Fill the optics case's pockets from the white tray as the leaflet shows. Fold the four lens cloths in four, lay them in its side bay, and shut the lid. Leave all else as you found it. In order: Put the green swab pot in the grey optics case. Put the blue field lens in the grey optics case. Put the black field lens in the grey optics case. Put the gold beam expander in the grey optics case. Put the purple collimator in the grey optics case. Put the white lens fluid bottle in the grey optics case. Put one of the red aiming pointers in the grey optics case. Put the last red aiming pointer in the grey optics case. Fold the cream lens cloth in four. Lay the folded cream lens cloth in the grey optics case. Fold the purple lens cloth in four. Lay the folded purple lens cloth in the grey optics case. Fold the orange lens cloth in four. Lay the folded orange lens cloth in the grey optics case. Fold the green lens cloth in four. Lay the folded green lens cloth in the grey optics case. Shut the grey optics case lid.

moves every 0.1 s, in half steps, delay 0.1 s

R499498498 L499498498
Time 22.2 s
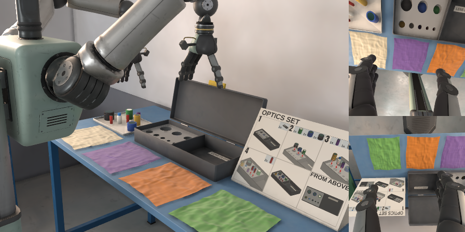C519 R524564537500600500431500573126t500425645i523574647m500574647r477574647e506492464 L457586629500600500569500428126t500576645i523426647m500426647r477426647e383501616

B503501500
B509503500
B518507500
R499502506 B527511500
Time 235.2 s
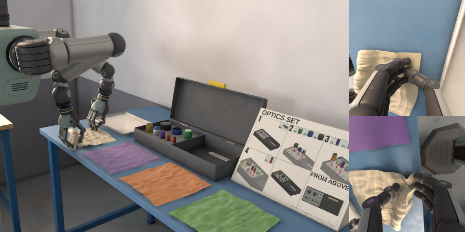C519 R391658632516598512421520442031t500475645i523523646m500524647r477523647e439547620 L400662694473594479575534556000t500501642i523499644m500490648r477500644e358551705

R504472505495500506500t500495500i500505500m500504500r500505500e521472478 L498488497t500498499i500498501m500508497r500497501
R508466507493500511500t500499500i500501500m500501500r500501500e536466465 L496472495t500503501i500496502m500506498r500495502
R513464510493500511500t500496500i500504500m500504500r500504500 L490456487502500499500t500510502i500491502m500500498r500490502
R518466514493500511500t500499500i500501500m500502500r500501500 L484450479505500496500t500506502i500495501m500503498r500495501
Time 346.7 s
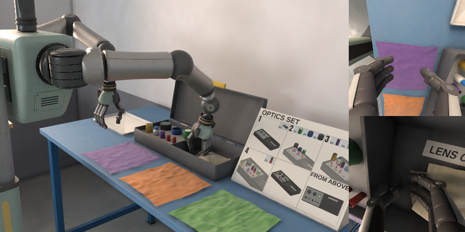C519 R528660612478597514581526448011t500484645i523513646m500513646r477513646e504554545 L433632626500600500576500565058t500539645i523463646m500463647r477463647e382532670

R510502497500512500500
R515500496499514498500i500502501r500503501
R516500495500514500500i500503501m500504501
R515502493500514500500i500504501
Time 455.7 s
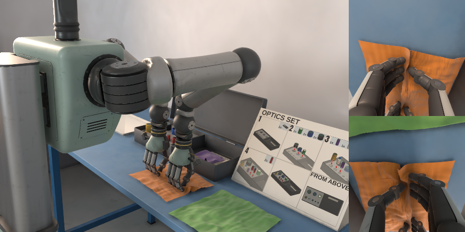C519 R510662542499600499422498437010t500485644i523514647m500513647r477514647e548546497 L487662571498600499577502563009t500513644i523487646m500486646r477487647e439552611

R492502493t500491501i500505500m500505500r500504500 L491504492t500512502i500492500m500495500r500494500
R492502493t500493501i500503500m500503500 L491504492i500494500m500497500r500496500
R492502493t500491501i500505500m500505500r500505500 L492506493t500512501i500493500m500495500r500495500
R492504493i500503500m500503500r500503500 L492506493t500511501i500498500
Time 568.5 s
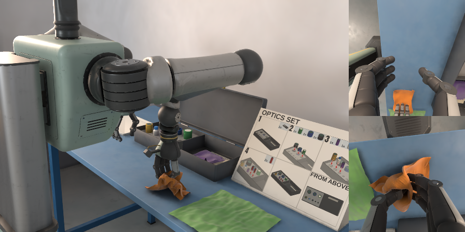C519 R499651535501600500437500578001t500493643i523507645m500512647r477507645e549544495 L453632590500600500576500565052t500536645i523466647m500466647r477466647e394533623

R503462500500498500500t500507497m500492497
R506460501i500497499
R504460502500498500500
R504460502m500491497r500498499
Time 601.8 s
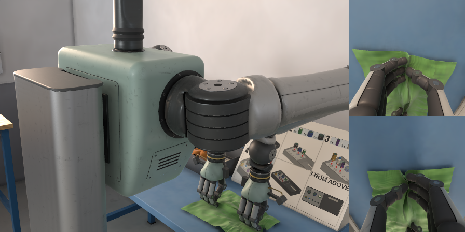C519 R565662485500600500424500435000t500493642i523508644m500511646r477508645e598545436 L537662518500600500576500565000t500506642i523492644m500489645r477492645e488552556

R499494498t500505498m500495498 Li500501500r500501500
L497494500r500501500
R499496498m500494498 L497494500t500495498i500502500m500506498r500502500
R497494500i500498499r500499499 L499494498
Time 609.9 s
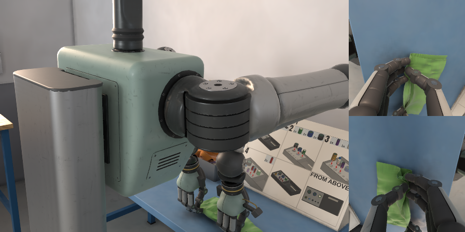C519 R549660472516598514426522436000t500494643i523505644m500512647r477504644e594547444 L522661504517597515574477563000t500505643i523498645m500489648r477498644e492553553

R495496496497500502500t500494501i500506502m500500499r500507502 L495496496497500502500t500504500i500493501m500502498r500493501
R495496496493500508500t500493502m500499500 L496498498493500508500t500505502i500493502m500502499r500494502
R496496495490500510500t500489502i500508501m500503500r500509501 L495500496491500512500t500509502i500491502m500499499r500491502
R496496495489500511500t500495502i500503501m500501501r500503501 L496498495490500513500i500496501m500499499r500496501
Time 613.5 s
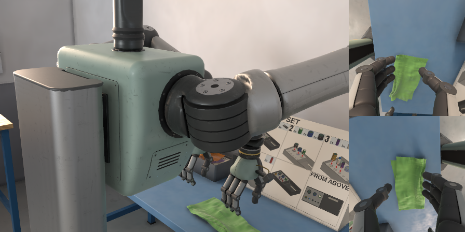C519 R554641479499600500412499453070t500456645i523543647m500543647r477543647e598533433 L519638519500600500576500565052t500536645i523466647m500466647r477466647e471536564

R491500507500536500500 L448482550e423486521
R492500506500536500500e494502512 L448482550e422486517
R491500505499534498500 L449482549
R492500506500534497500 L451484551
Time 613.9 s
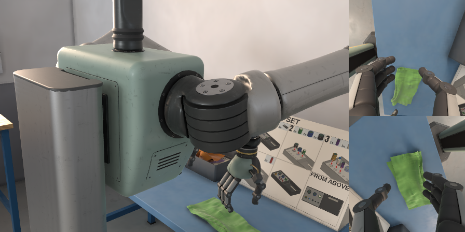C519 R553641480499600499403499475071t500455645i523544647m500544647r477544647e597534434 L509635529500600500576500565052t500536645i523466647m500466647r477466647e457534568

R492502506502534499500 L459486545
R492500506500534500500 L467488533
R492500506500536500500 L481492517
R494502505500536500500
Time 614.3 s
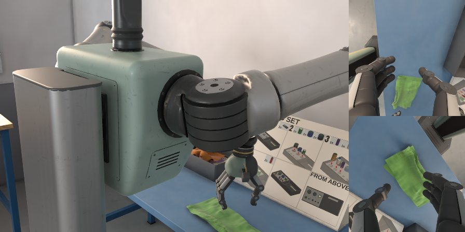C519 R551642482500600500400500502071t500455645i523544647m500544647r477544647e596535437 L501632538500600500576500565052t500536645i523466647m500466647r477466647e442534570

R492502506500534500500 L499498498
R491504507500534500500
R489506509500536500500
R487510510500536500500e494510515
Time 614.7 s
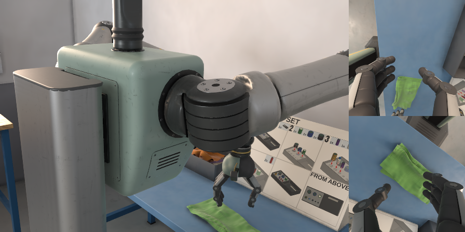C519 R549643484500600499404500528071t500455645i523544647m500544647r477544647e596538439 L500632538500600500576500565052t500536645i523466647m500466647r477466647e440534570

R487512510500534500500
R487514510500534500500
R487514510502534499500
R489512511502534499500
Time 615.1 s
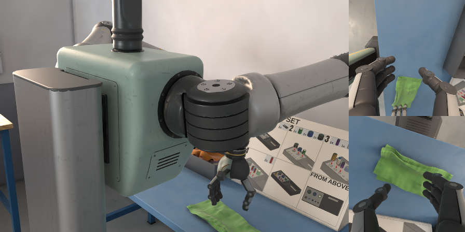C519 R546646487500600500417500556071t500455645i523544647m500544647r477544647e594542443 L500632538500600500576500565052t500536645i523466647m500466647r477466647e440534570

R486512511501534502500
R486512511501534502500
R487514510500536500500
R487516510500534500500
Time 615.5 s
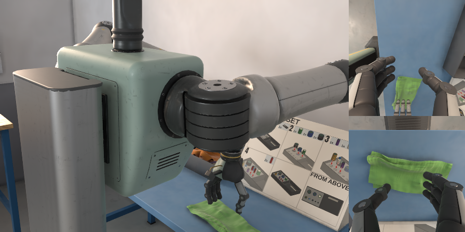C519 R543649490499600500435500576071t500455645i523544647m500544647r477544647e592546446 L500632538500600500576500565052t500536645i523466647m500466647r477466647e440534570

R489518509500528500500
R494522505500518500500e493516511
R497526500e495514506 Le504496499
R499528498502502499500
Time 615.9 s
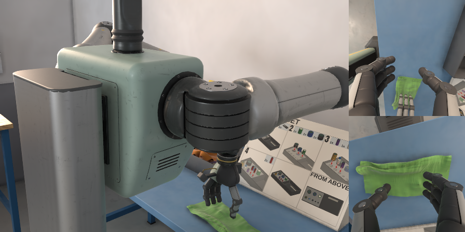C519 R542655492499600500447500585071t500455645i523544647m500544647r477544647e591550449 L500632538500600500576500565052t500536645i523466647m500466647r477466647e440534569

R499528498
R499526496
R500520497
R499516498501500502500
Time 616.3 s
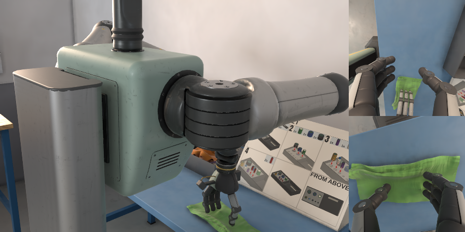C519 R542660492500600500447500585071t500455645i523544647m500544647r477544647e590554450 L500632538500600500576500565052t500536645i523466647m500466647r477466647e441533569

R499510498
R500506497
R500504497
hold
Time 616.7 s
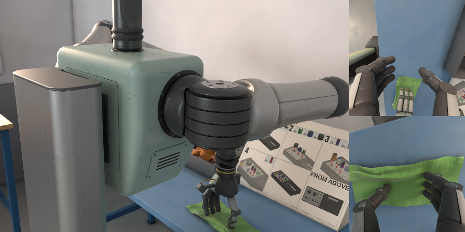C519 R541662492499600501447499585071t500454645i523544647m500544647r477543647e590555450 L500632538500600500576500565052t500536645i523466647m500466647r477466647e441533569

hold
hold
Rr500501500
L502498496
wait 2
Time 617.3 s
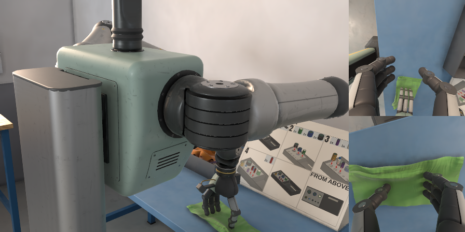C519 R541662492499600501447499585072t500454645i523544647m500544647r477544647e590555449 L500632538500600500576500565052t500536645i523466647m500466647r477466647e441533569

Rm500500499
hold
Rt500502500i500498500m500499500r500499500
R501502494t500503500m500498500
R502502493t500508499i500496500m500496500r500496500
R504502492t500513499i500494500m500493500r500493500
R504502492t500513499i500493500m500493500r500492500
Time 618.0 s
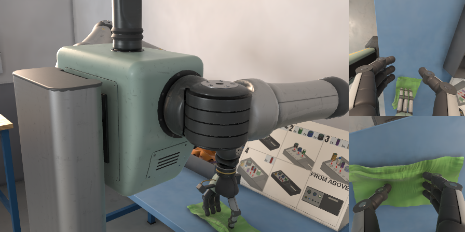C519 R542662492499600501447499585063t500460644i523540647m500540646r477541646e591555449 L500632538500600500576500565052t500536645i523466647m500466647r477466647e441533569

R504502492t500512499i500492500m500492500r500491500
R504502492t500511498i500491499m500492499r500491499
R503502490t500508499i500492499m500493499r500492499
Rm500494500r500493500
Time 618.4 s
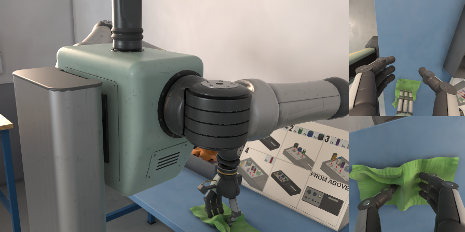C519 R543662491499600501447499585041t500472643i523531646m500531646r477532646e591556448 L500632538500600500576500565052t500536645i523466647m500466647r477466647e441533569

R501500492t500501500i500496500
R503500490t500500501
R504500492t500498501i500499500r500499500
R504500492t500497502i500500501m500500501r500500501
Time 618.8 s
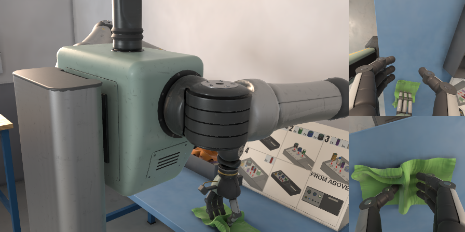C519 R543662490499600501447499585037t500473643i523528646m500528646r477528646e592555447 L500632538500600500576500565052t500536645i523466647m500466647r477466647e441533569

R504500492t500496502
hold
R502502493t500497501
Rr500499500
Rt500497501
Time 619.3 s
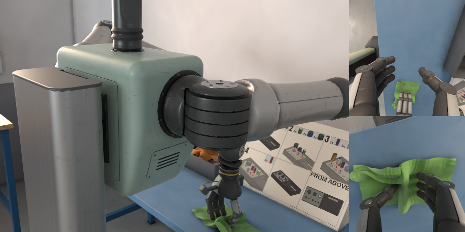C519 R543662489499600501447499585040t500471645i523528647m500529647r477529647e592555447 L500632538500600500576500565052t500536645i523466647m500466647r477466647e441533569

hold
Rt500501500i500498500m500498500r500498500
R501502494t500503500
R502502493t500508498i500496499m500496499r500496499
R504502492t500512497i500494499m500494499r500494499
R501502492t500512497i500494499m500493499r500493499
R501502492t500509498i500494499m500494499r500494499
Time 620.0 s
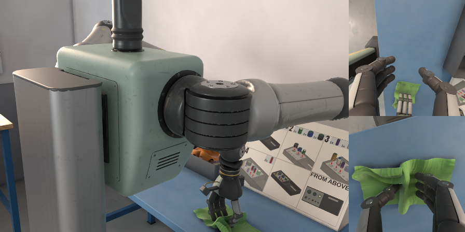C519 R544662489499600501447499585028t500478643i523523646m500524646r477525646e593555446 L500632538500600500576500565052t500536645i523466647m500466647r477466647e441533569

R502500493t500507498i500495499m500494499r500494499
R502500493t500506498i500495499m500495499r500495499
R502500493t500505499i500496500m500495500r500496500
R502498493i500497500m500496500r500497500
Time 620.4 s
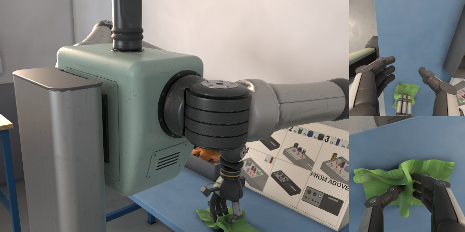C519 R544662488499600501447499585014t500486641i523518645m500518645r477518645e593555445 L500632538500600500576500565052t500536645i523466647m500466647r477466647e441533569

R502498493t500503500i500497500r500497500
R502498493t500503500i500497500m500497500r500496500
R502498493t500503500i500497500m500497500
R504498495t500503500i500497500m500497500r500497500
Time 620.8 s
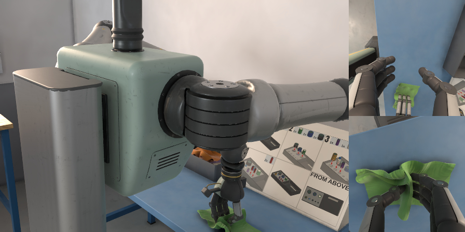C519 R545662487499600500447499585007t500490641i523514645m500514645r477515645e594555444 L500632538500600500576500565052t500536645i523466647m500466647r477466647e441533569

R504498495t500504499i500497499m500497499r500497499
R502498493i500497499m500497499r500497499
Rt500503499i500497499m500497499r500497499
R501498494r500497500
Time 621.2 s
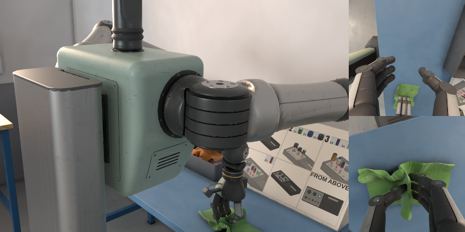C519 R546662486499600500447499585001t500493641i523511644m500512645r477512645e594555443 L500632538500600500576500565052t500536645i523466647m500466647r477466647e441533569

R502498493t500502500i500498500m500497500
Rt500502500
Rt500503500r500498500
Ri500498500m500496499
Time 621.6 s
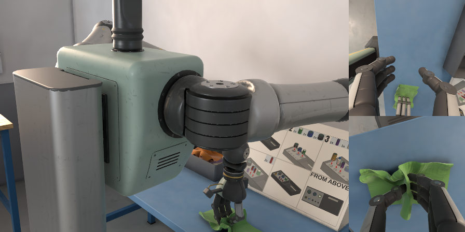C519 R546662485499600501447499585000t500493641i523509645m500511646r477510645e595555443 L500632538500600500576500565052t500536645i523466647m500466647r477466647e441533569

Rt500504499r500498500
Ri500497500
Rm500495499r500498500
Rt500504499
Rt500505498r500498499
Ri500498499m500494498r500498499
R500494497r500498499
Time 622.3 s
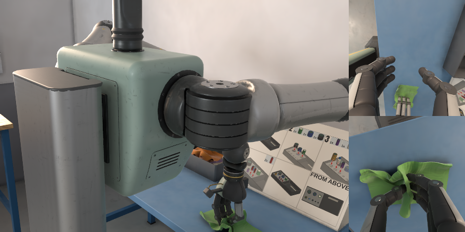C519 R546662485499600500447499585000t500494642i523507645m500511646r477508645e595555443 L500632538500600500576500565052t500536645i523466647m500466647r477466647e441533569

R500488497
R499480498e498480504
R499476498e500480503
R500472497499500498500r500499500e498480501
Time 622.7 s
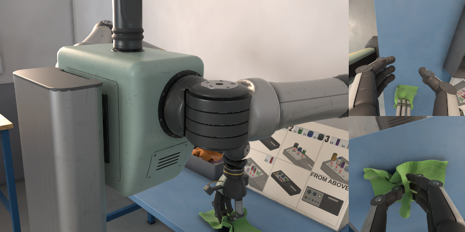C519 R546658485499600501447499585000t500494642i523507644m500511646r477507644e595551443 L500632538500600500576500565052t500536645i523466647m500466647r477466647e441533569

R500472497
R499472498
R499470498t500505498
R502468499500498500500i500498500
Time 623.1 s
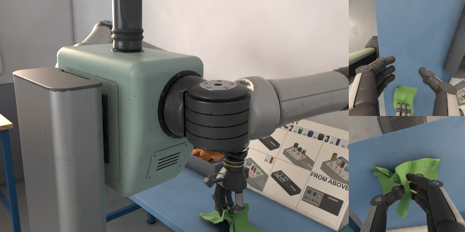C519 R546652485500600500447500585000t500494642i523507644m500511646r477506644e595547442 L500632538500600500576500565052t500536645i523466647m500466647r477466647e441533569

R502466499
R499464498500496500500
R502462499500496500500m500493498r500499500
R500464497500496500500t500506498
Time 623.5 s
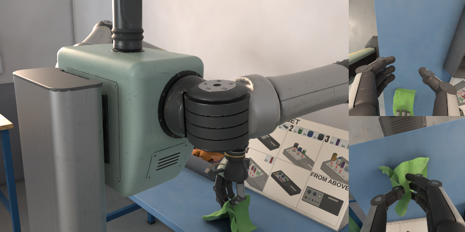C519 R546644485500600500445500583000t500494642i523506645m500511646r477506644e595542441 L500632538500600500576500565052t500536645i523466647m500466647r477466647e441533569

R500462500500496500500
R502460499500496500500e493458498
R503460498500496500500i500498500r500499500e489442496
R503462498500496500500t500506497m500492497e492452493
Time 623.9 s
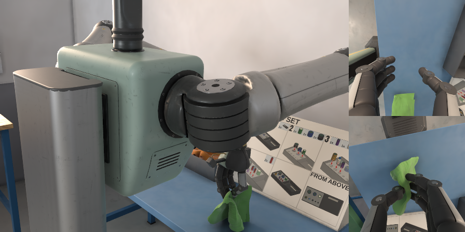C519 R547636486500600500442500582000t500494643i523506645m500512647r477506645e594533440 L501632538500600500576500565052t500536645i523466647m500466647r477466647e441533569

R503462498500496500500
R506460498500496500500i500498499
R508460497
R510460497500496500500
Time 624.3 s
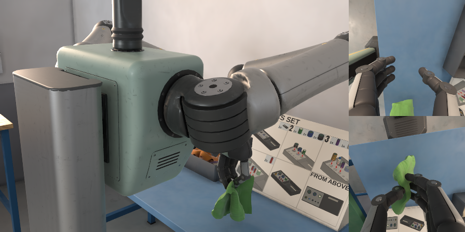C519 R548627486500600500440500580000t500494643i523505645m500512647r477505645e594527437 L500632538500600500576500565052t500536645i523466647m500466647r477466647e441533569

R510460497
R512458496500496500500
R512460496e493460481
R512458496500496500500e485448481
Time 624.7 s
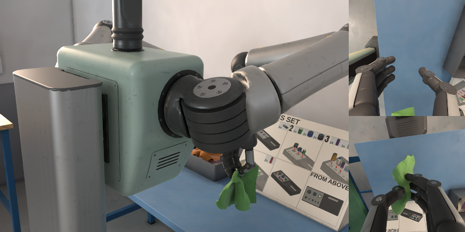C519 R551619485500600500438500578000t500494643i523505645m500512647r477505645e594520432 L501632538500600500576500565052t500536645i523466647m500466647r477466647e441533569

R510460497e490460480
R510468497500498500500
R506480498
R503490498
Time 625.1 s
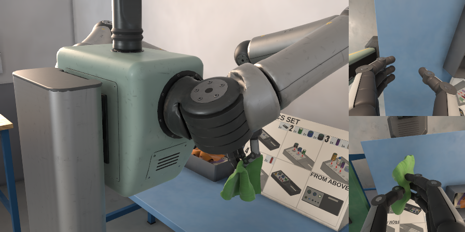C519 R552612485500600500436500577000t500494643i523505645m500512647r477505645e592514428 L500632538500600500576500565052t500536645i523466647m500466647r477466647e441533569

R500496497
hold
hold
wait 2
R500500497
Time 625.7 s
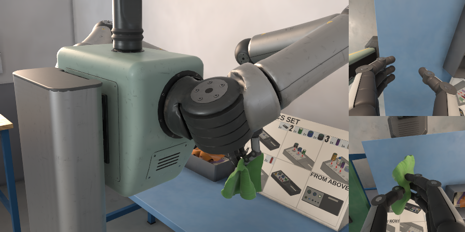C519 R553611485500600500436500577000t500494643i523505645m500512647r477505645e592514428 L500632538500600500576500565052t500536645i523466647m500466647r477466647e441533569

R501500494
hold
hold
hold
hold
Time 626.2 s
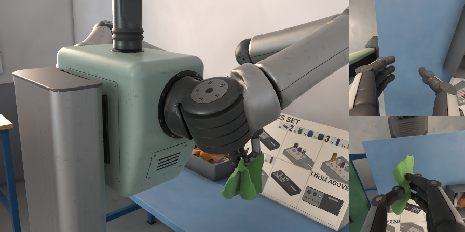C519 R553611485500600500436500577000t500494643i523505645m500512647r477505645e592514428 L500632538500600500576500565052t500536645i523466647m500466647r477466647e441533569

hold
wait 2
B502504500
B505512500
B509521500
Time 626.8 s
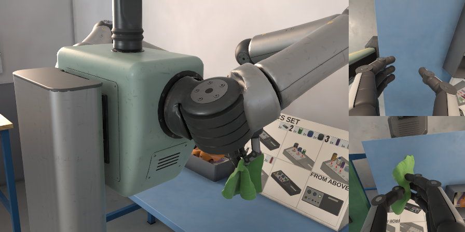C519 R552611486500600500436499577000t500494643i523505645m500512647r477505645e592514430 L500632539499600500576500565052t500536645i523466647m500466647r477466647e440533572

B513530501
B517538502
B519545502
B522551502
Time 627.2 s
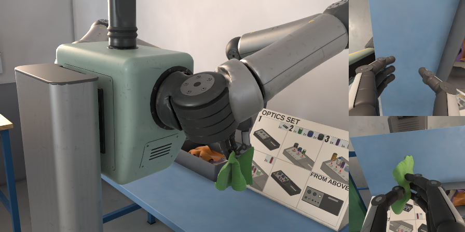C519 R547612501500600500436500577000t500494643i523505645m500512647r477505645e588514442 L495632554499600500576500565052t500536645i523466647m500466647r477466647e436533582

R497498500 B524555501
B526559502
B526562502
B527562502
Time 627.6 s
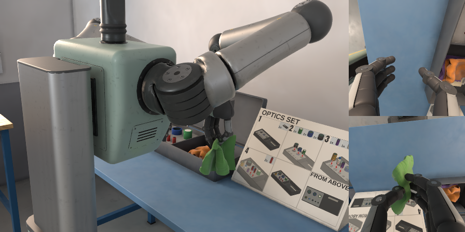C519 R536611530500600500436500577000t500494643i523505645m500512647r477505645e576514474 L483632583500600500575500566052t500536645i523466647m500466647r477466647e423533614

B526561502
B526560502
B524556502
B522552502
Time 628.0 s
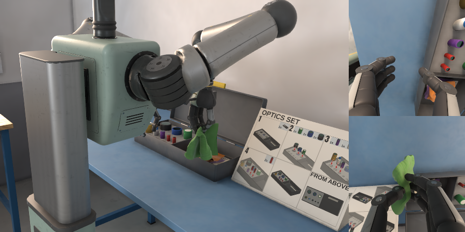C519 R526611558500600500435500576000t500494643i523505645m500512647r477505645e566514502 L472632611500600500575500566052t500536645i523466647m500466647r477466647e412533641

B520546502
B517539501
B514531501
B510524500
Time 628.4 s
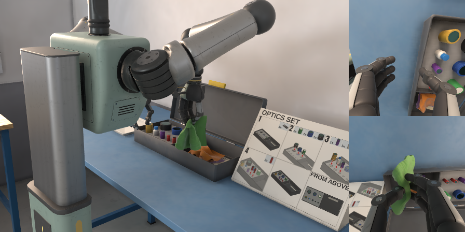C519 R518612577500600500435500576000t500494643i523505645m500512647r477505645e559514520 L465632629500600500575500567052t500536645i523466647m500466647r477466647e405533659

B506515500
hold
hold
hold
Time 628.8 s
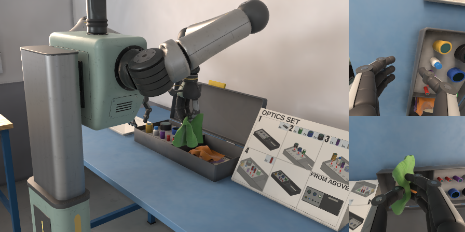C519 R517611580500600500435500576000t500494643i523505645m500512647r477505645e558514524 L463632632500600500575500567052t500536645i523466647m500466647r477466647e404533662

hold
hold
hold
hold
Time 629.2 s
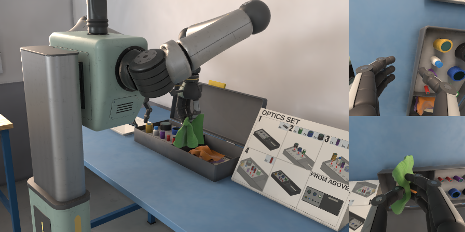C519 R517611580500600500435500576000t500494643i523505645m500512647r477505645e558514524 L464632632500600500575500566052t500536645i523466647m500466647r477466647e403533662

hold
hold
hold
hold
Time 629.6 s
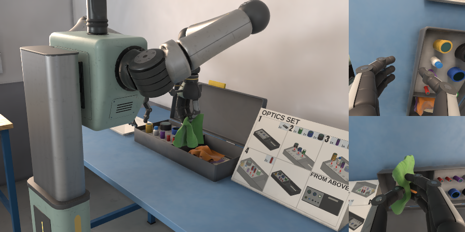C519 R517611580500600500435500576000t500494643i523505645m500512647r477505645e558514524 L464632632500600500575500567052t500536645i523466647m500466647r477466647e403533662

R510500497
R523500497
R536498495
R545498493
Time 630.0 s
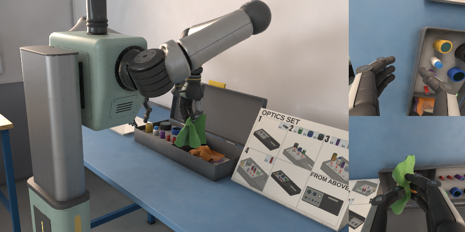C519 R522612580500600500435500576000t500494643i523505645m500512647r477505645e559514521 L464632632500600500575500566052t500536645i523466647m500466647r477466647e403533662

R548498493
R549498495
R548498496
R546500495
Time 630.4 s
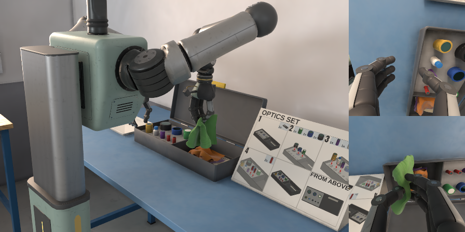C519 R533611579499600500435500576000t500494643i523505645m500512647r477505645e562516516 L464632632500600500575500566052t500536645i523466647m500466647r477466647e403533662

R546500495
R546502497
R541506501e502502496
R535512506
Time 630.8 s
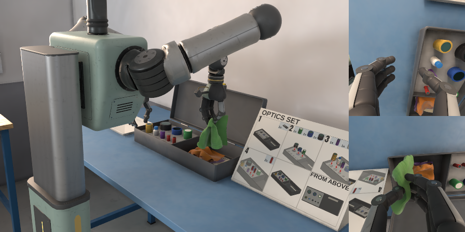C519 R543612579499600500435500576000t500494643i523505645m500512647r477505645e563517512 L464632632500600500575500567052t500536645i523466647m500466647r477466647e403533662

R529516511
R523520513502502499500
R516524511
R508526507
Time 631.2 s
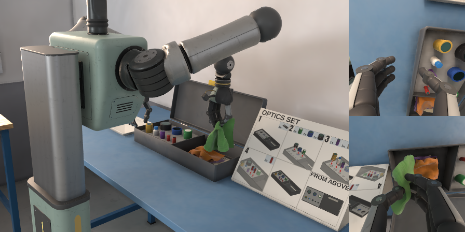C519 R548617582500600500436500577000t500494643i523505645m500512647r477505645e564519514 L464632632500600500575500567052t500536645i523466647m500466647r477466647e403533662

R502526503
R500526503
R495528506
R492526509
